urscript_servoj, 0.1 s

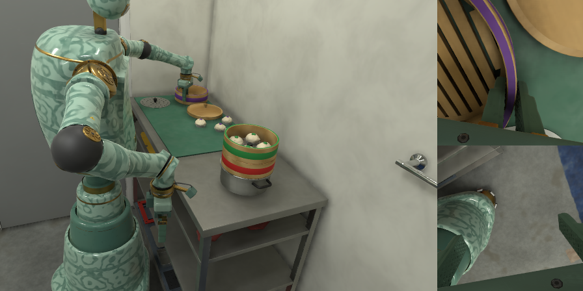R joints 46 91 -83 134 79 -72 71, 239 -380 892, -1 0 -100, 1 -100 0, 110. L joints 64 71 -78 50 118 -83 -29, 405 661 910, 1 0 -100, -50 -87 -1, 13. Torso joints 391. Base. Camera 208 -1126 1579, 21 86 -47, 98 -18 10
servoj([0.8033, 1.5830, -1.4517, 2.3324, 1.3770, -1.2569, 1.2347]) # right
rq_move(0) # right
servoj([1.1152, 1.2415, -1.3560, 0.8705, 2.0548, -1.4480, -0.5081]) # left
rq_move(226) # left
set_torso([0.391])
set_base([0.000, 0.000, 0.0000])

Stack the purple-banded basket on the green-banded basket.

servoj([1.1157, 1.2408, -1.3556, 0.8687, 2.0553, -1.4490, -0.5090]) # left
rq_move(255) # left
set_base([0.000, 0.000, -0.0001])
